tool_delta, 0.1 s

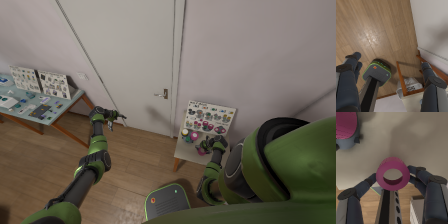R 295 957 333, 0 100 0, 96 0 -26, 60, tips 0 -37 144, 12 40 147, -12 39 146. L -419 802 507, -1 100 4, 63 -3 78, 126, tips 0 75 145, 12 -74 147, -12 -74 147. Base. Camera 1833, 0 79 62, 100 0 0

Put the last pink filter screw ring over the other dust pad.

R510487443500499495485t500535489i500470493m500471493 L500500500 B500500500
